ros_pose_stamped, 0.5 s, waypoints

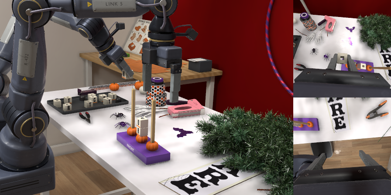R 321 -501 303, 0 0 -100, 0 -100 0, 110. L 474 -74 256, 64 -1 -77, -2 -100 0, 29. Base. Camera -254 -1316 571, 53 80 -27, 84 -54 3
right_pose: {position: {x: 0.3209, y: -0.5011, z: 0.3025}, orientation: {x: 1.000, y: 0.000, z: -0.001, w: 0.000}}
right_gripper: {position: 0.1100}
left_pose: {position: {x: 0.4742, y: -0.0744, z: 0.2555}, orientation: {x: 0.940, y: -0.011, z: 0.341, w: 0.004}}
left_gripper: {position: 0.0293}
base: {forward: 0.0000, left: 0.0000, turn_left: 0.000}

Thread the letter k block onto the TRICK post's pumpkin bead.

right_pose: {position: {x: 0.3210, y: -0.5011, z: 0.3024}, orientation: {x: 1.000, y: 0.000, z: 0.000, w: 0.000}}
left_pose: {position: {x: 0.4674, y: -0.1310, z: 0.2523}, orientation: {x: 0.938, y: -0.040, z: 0.343, w: 0.015}}
left_gripper: {position: 0.0236}
